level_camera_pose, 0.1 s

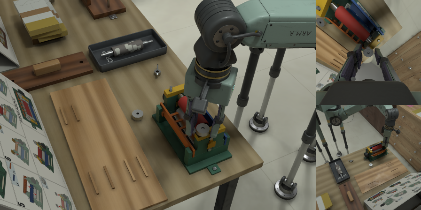R 106 613 540, 0 100 0, 94 0 -35, 35. Camera 1514, 2 72 70, 100 -2 0
R527653385500600500594500465035

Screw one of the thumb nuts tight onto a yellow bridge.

R527653385500600500599500510035
